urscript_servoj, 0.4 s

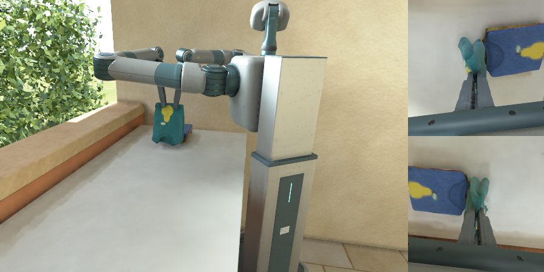R joints 98 -14 -86 90 -89 84 -131, 440 275 1024, 8 15 -98, -84 55 2, 7. L joints 100 65 -90 119 108 -93 -68, 473 329 1025, -11 -14 -98, 84 -55 -2, 7. Torso joints 689. Base. Camera -919 716 1339, 87 -39 -32, -40 -92 3
servoj([1.7174, -0.2527, -1.5008, 1.5759, -1.5497, 1.4719, -2.2920]) # right
rq_move(242) # right
servoj([1.7478, 1.1344, -1.5660, 2.0780, 1.8841, -1.6307, -1.1818]) # left
rq_move(242) # left
set_torso([0.689])
set_base([0.000, 0.000, 0.0000])

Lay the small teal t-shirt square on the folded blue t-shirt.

servoj([1.6712, -0.1726, -1.5018, 1.5513, -1.5419, 1.4492, -2.4010]) # right
rq_move(244) # right
servoj([1.7155, 1.0141, -1.5804, 1.9604, 1.8640, -1.6374, -1.1762]) # left
rq_move(243) # left
